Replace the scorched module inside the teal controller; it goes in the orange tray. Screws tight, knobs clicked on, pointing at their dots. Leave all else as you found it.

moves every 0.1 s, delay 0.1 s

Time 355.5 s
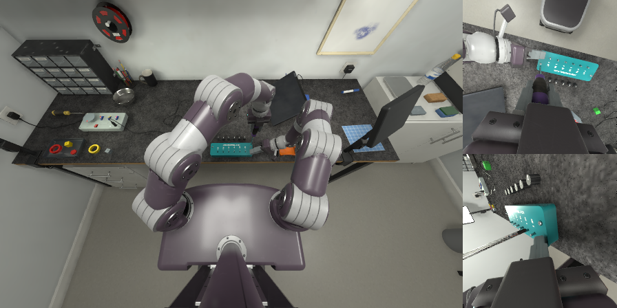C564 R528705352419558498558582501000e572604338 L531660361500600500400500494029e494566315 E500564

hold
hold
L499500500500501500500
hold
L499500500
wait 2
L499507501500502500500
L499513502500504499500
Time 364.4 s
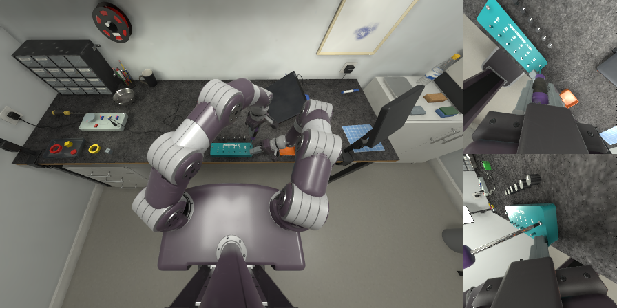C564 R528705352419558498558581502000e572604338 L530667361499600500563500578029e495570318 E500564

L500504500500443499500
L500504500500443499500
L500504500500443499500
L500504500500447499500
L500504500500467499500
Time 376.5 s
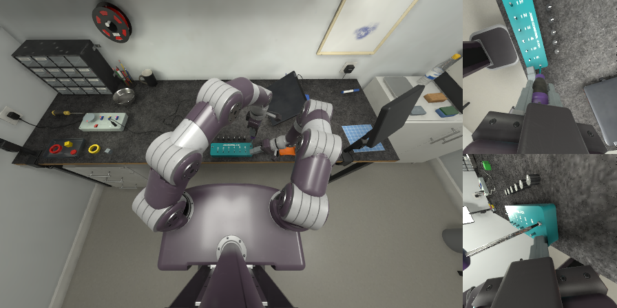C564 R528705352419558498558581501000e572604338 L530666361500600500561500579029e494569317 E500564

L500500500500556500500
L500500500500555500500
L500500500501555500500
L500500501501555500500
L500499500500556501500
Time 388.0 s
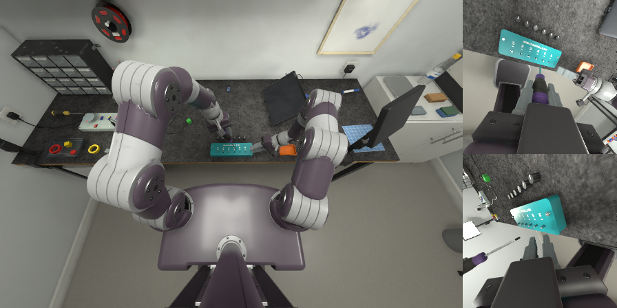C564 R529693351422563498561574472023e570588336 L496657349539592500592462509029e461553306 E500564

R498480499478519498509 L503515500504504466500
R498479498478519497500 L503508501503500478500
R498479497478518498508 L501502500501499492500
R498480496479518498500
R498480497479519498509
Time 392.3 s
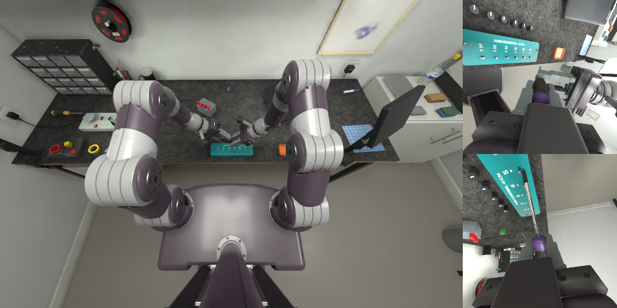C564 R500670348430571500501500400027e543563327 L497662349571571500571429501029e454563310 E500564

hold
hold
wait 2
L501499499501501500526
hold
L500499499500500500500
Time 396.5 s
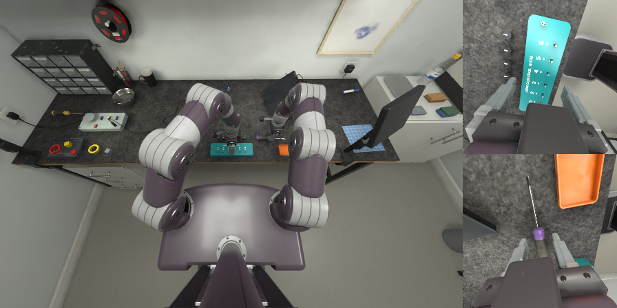C564 R560704379495600500501500400051e559589339 L502695357500600500502500400094e484578324 E500564

hold
hold
hold
L499499499
L498499499
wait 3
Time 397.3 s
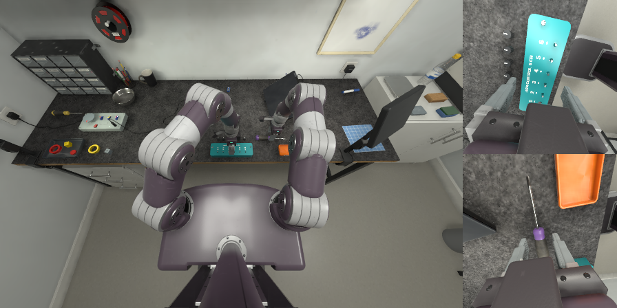C564 R560704379495600500501500400051e559589339 L502695357500600500502500400094e484578324 E500564

L500512500
L499524501
L499525501501500500500
L499519500
L499513498
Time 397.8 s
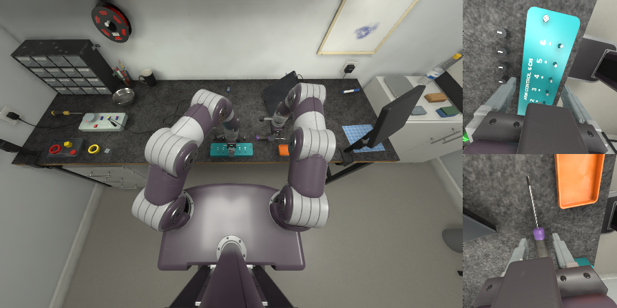C564 R560704379495600500501500400051e559589339 L502705357500600500502500400094e485586326 E500564

L500508499
L500504499
hold
hold
L499499500500500500460
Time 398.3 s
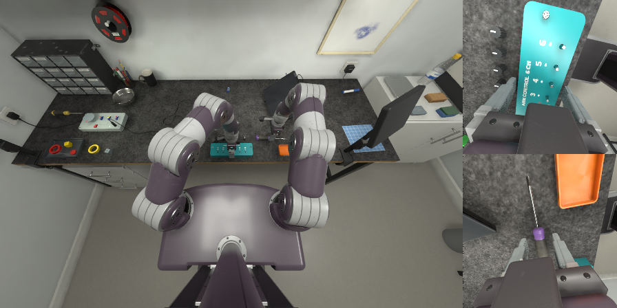C564 R560704379495600500501500400051e559589339 L502707357500600500502500400094e486589327 E500564

L499499499500500500460
L499499499500500500460
L499499499500500500490
L500499499500500500490
L500499499500500500490
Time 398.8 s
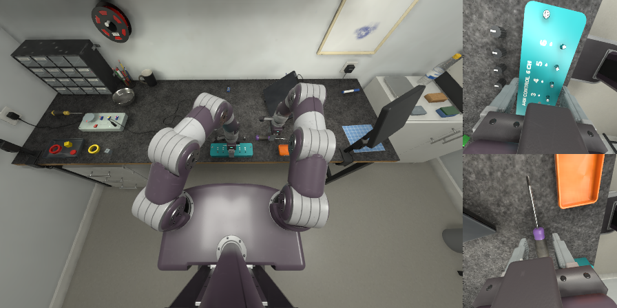C564 R560704379495600500501500400051e559589339 L502707357500600500502500400083e486589327 E500564

hold
hold
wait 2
L499496499
L499492499
L499489499
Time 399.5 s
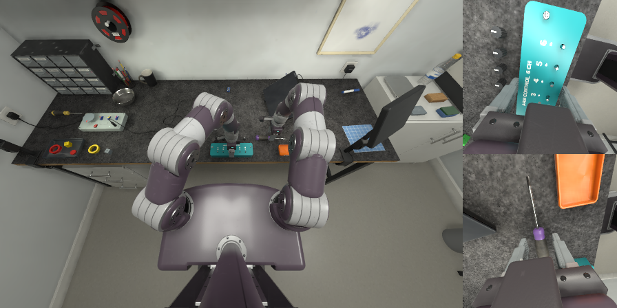C564 R560704379495600500501500400051e559589339 L502706357500600500502500400083e486587327 E500564

L499488499
L499487499
L499486499
L500486499
L500488499
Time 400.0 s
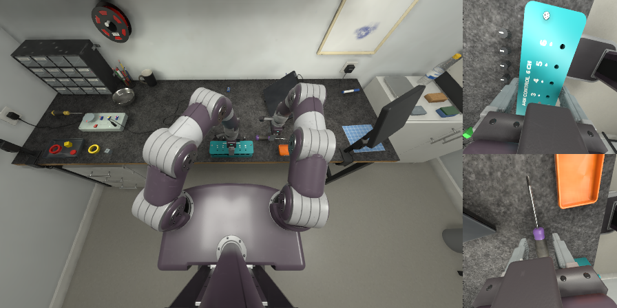C564 R560704379495600500501500400051e559589339 L502699357500600500502500400083e485582325 E500564

L499492500
hold
hold
L500499499
hold
hold
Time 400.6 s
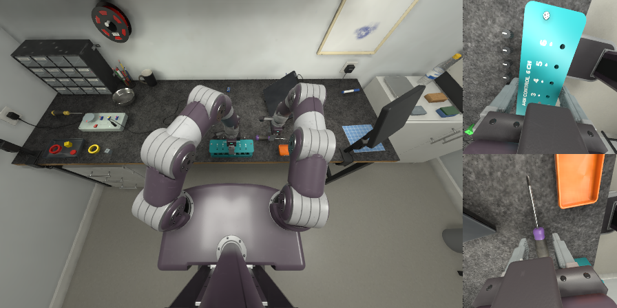C564 R560704379495600500501500400051e559589339 L502697357500600500502500400083e485580325 E500564

hold
L487487501
L474477504
L463483506
L455494508500500500500
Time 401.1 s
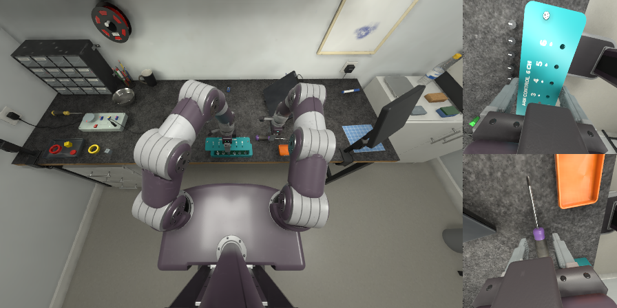C564 R560704379495600500501500400051e559589340 L492691359500600500502500400083e478575325 E500564

L451498509
R499496499500499500500 L450499509
R496478498500494500500 L450500508
R491462496501487500497 L451499508
R483470493501476499500 L450499508
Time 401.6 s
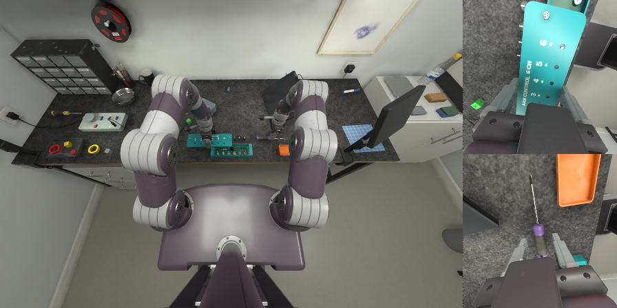C564 R559695378495600500511501401051e557581337 L465691364501600500501500400083e460574328 E500564

R476486492501467499500 L450499508
R474495493501463499500 L450499509
R474498492501462499500 L451499509
R475499491501462500500 L451500508
R475499490501461500494 L452501508
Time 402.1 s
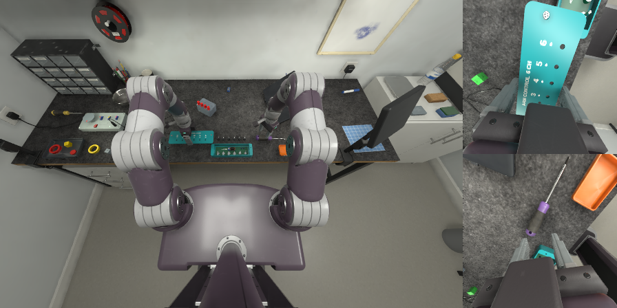C564 R546692374496600500572502431048e549576335 L439691369501600500501500400083e444576330 E500564

R474499491502462500500 L460509507
R474499491501462499500 L469519505
R475499491501462499500 L482528504501501501500
R476499491501463500495 L495532501
R476500491501463500500 L500532499
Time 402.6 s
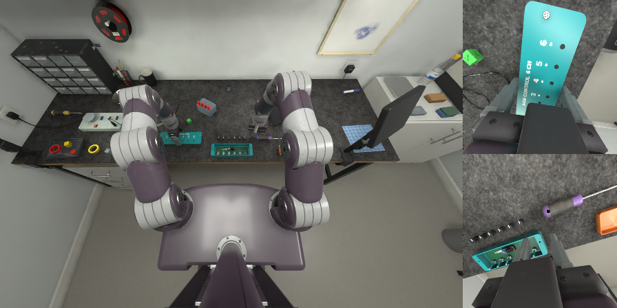C564 R532692370498600500600502498037e539574333 L425703372501600500501500400083e435589333 E500564

R476500491500462499500 L501530499
R476499491500462499500 L501521499
R475499491501462500496 L501511499500500500511
R475499491501463500500 L501504499
R475499491500463500500 L501498499
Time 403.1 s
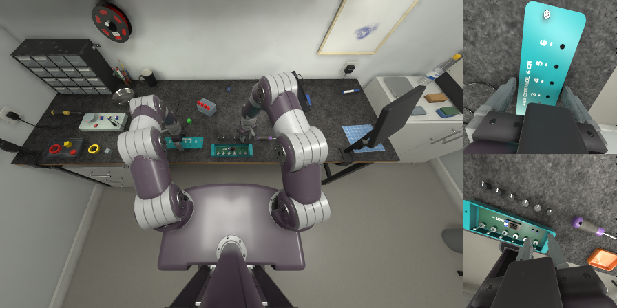C564 R518692365499600500575501566033e529574330 L425713372501600500501500400094e435598335 E500564

R476499491500462500500 L500487499
R476499491501462499496 L501475499
R475500491501463499500 L505462497500500498500
R477504492500464500500 L513457496500500496494
R483517494500473500500 L531470493500500490500
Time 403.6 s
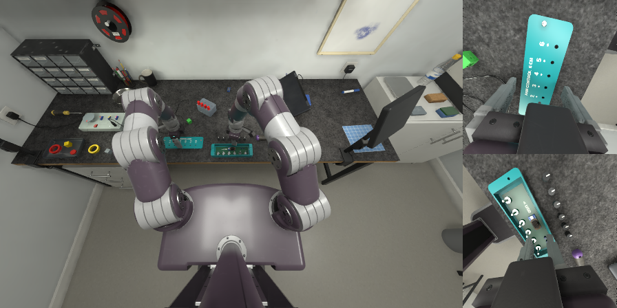C564 R504693361500600500512500599029e520576328 L428699372503600501501501400088e436584332 E500564

R490527496500484500500 L548488489500500485495
R496519498500493501500 L556498487500500482500
R500506499 L558501486500500481495
L557501486500500481500
L557500486500500480495
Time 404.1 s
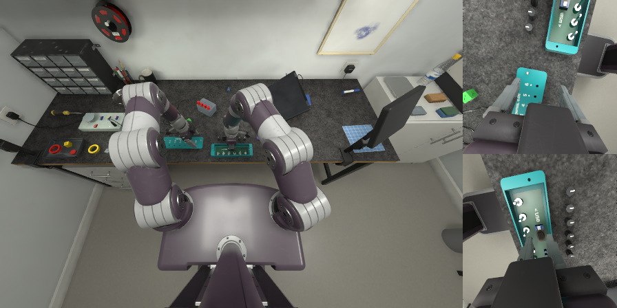C564 R501701359500600500497500600029e517582329 L456696365534594501501500400078e442582330 E500564

L557501486500500480500
L556501486501500481495
L556501486501500481500
L552503487500500481500
L535512491500500487500
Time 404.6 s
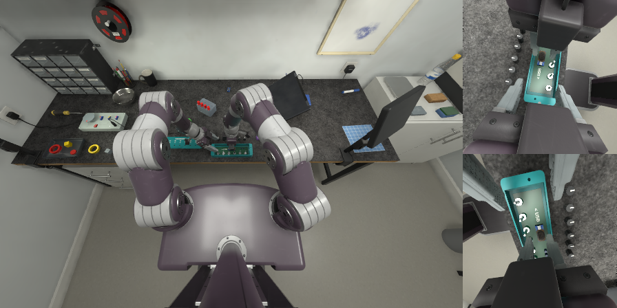C564 R501701360500600500498500600029e517582329 L486698358563577501501500400068e450590329 E500564

L518520495501500493500
L507517498
L502511499
L501508499
L501508498
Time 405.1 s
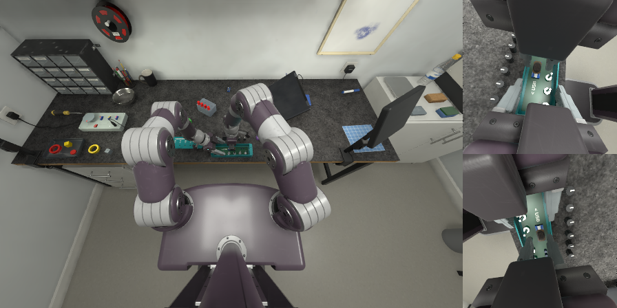C564 R501701360500600500498500600029e517582329 L491705357568573501501500400068e451599331 E500564

L501509498
hold
hold
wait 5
R501499501
hold
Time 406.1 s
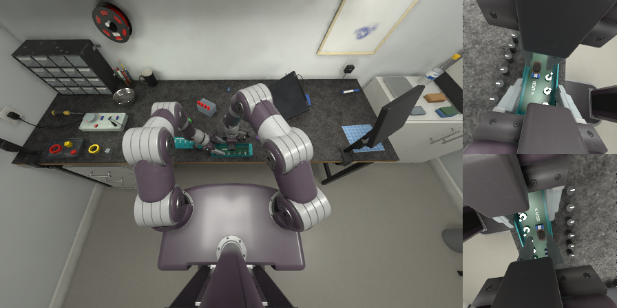C564 R501701360500600500498500600029e517582330 L491705358569572500501499400068e451599332 E500564

hold
R500500499
R501504500500500499497
R502511500
R502515501500500500497
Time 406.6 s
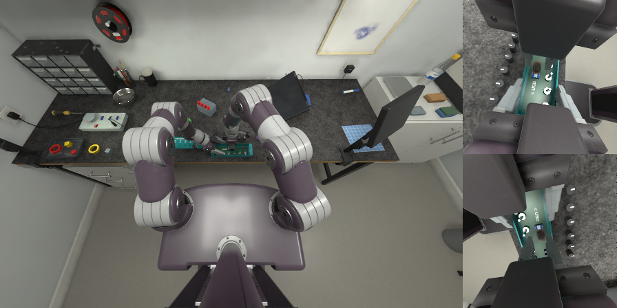C564 R501703360501600500498500600026e517585331 L491705358569572500501499400068e451599332 E500564

R503517502
R502515501
R501509500
R500504499
hold
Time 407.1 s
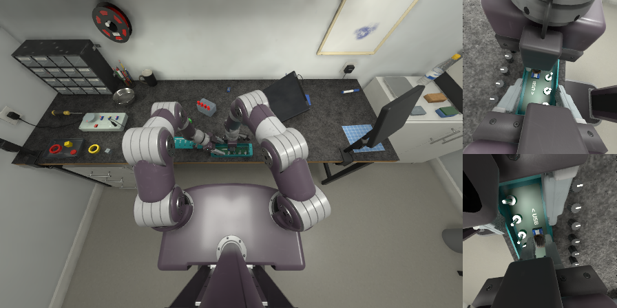C564 R502710361500600500498500600023e516590332 L491705358569572500501499400068e451599332 E500564

hold
R501499500500499500477
hold
hold
hold
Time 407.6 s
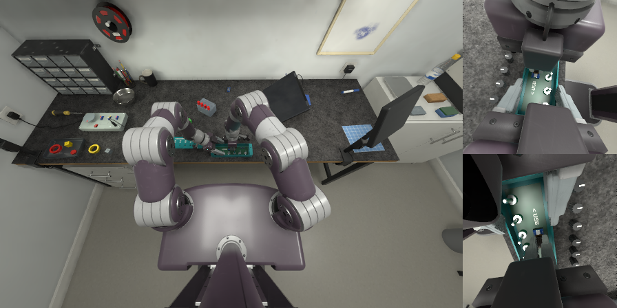C564 R502710361500600499497501600011e517590332 L491705358569572500501500400068e451599332 E500564

R500499501
R500496501
R500493501
R500491501
R500490500
R500488500
R500483500
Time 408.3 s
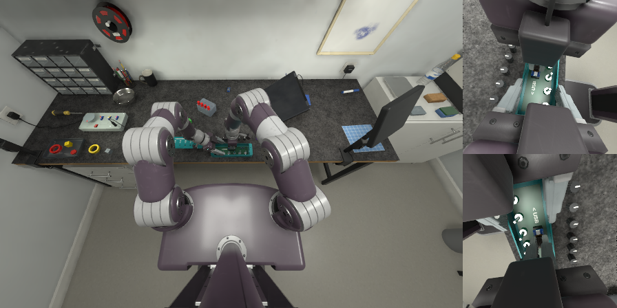C564 R502705361500600500497500600011e517586331 L491705358569572500501499400068e451599332 E500564

R501481499
R501483499
R500490500
hold
R500499500
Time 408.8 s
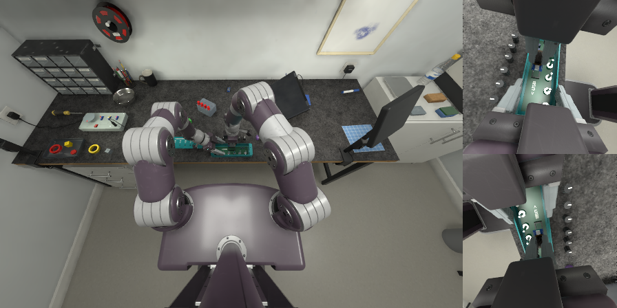C564 R502698361500600500497500600011e518581330 L491705358569572500501499400068e451599332 E500564

hold
R502497500 L501506498
R509484499 L501495498
R518471499 L501483498
R532477497500501500500 L501482499
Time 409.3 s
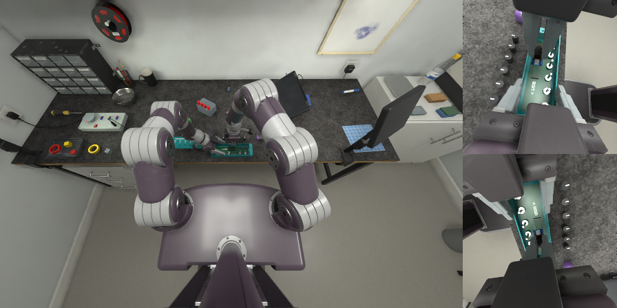C564 R506692360500600500497500600011e521574327 L491701357568573501501500400068e451595329 E500564

R545490496 L501492498
R550498498 L501499499500500500500
R551501499500500499500
R552500498
R551500496
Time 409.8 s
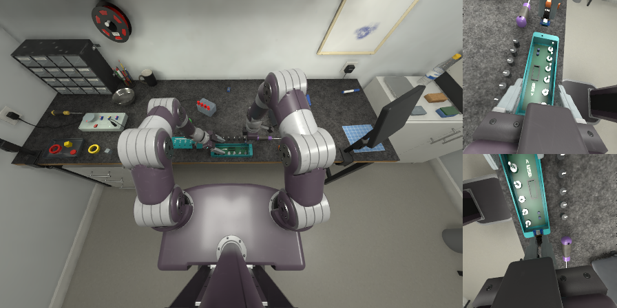C564 R532690360499600500498500600011e538569329 L491700357568573501501500400068e451594329 E500564

R550500496
R551499497
R551499498
R551500498500501499500
R551500497
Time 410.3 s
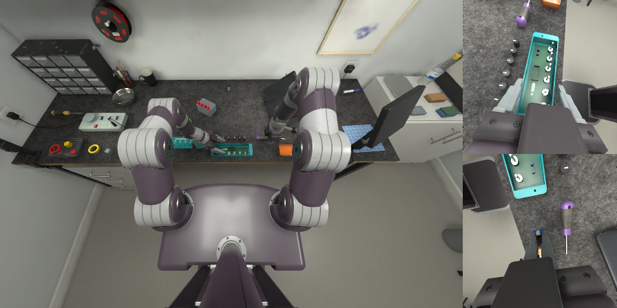C564 R559690359499600500499500600011e557569329 L491700357568573501501500400068e451594329 E500564

R551500497
R551499497
R548501497
R535511498
R522520499500500498500
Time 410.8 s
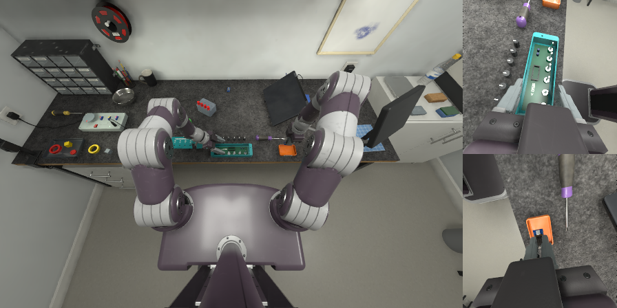C564 R584692359499600500499500600011e573573327 L490700357568573501501500400068e451594329 E500564

R511516499
hold
hold
hold
hold
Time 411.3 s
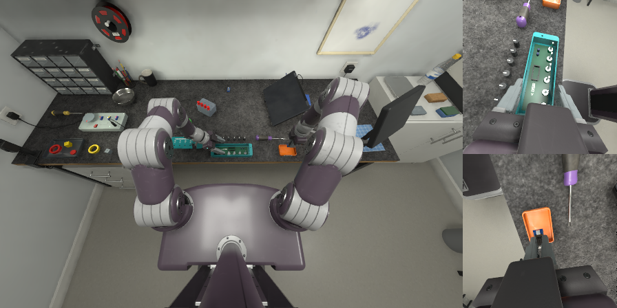C564 R587696359501600500499500600011e575576328 L491700357568573501501500400068e451594329 E500564

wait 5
R499499498
hold
hold
hold
R500516499 L495480498497497502500
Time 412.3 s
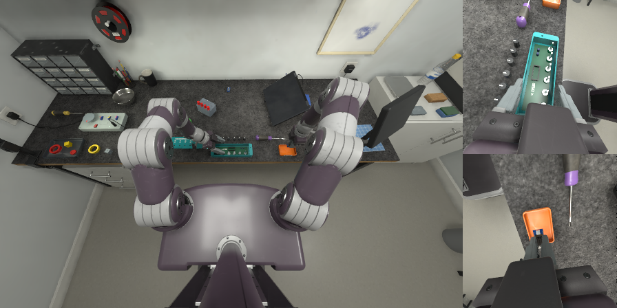C564 R587696358501600500499500600011e575576328 L491700357568573501501500400068e451594329 E500564

R500532499 L488464496493492505500
R500532499 L478474492487484509500
R500524499501501500500 L470491490483478513500
R499515499 L466499490482475514500
R499508499501500500512 L464501490482473514500
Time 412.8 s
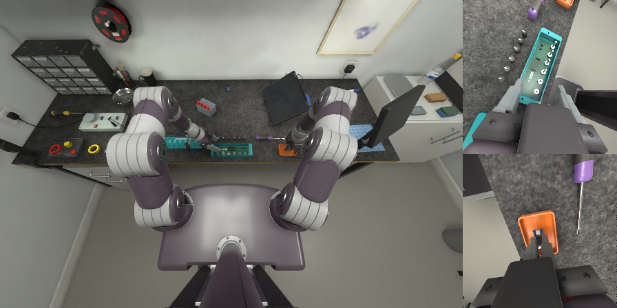C564 R587710358500600500500500600011e576588332 L480690354555583502530482406068e448577325 E500564

L464501489484471515500
R500496499500500500500 L464501488486471516500
R500479499 L464501489488470516500
R499463500500501500500 L464501489490469516500
R494457503500505500500 L464501488491468516500
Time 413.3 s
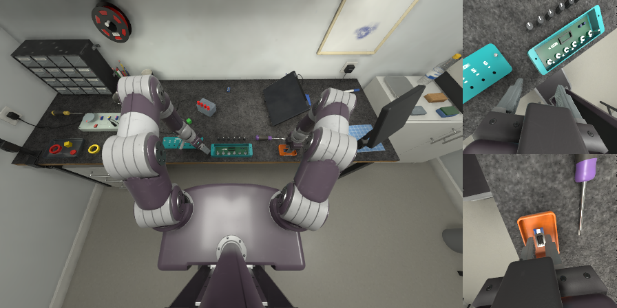C564 R587705358500600500500500600023e576582330 L460691348529596501580477444068e445569324 E500564

R488460506500509500507 L466501489493470515500
R485475509500511500500 L473500492496477511500
R484491510499512501500 L482500494499484508500
R484498510499513501500 L486501495499487507500
R485499510500513500500 L486500494498488507500
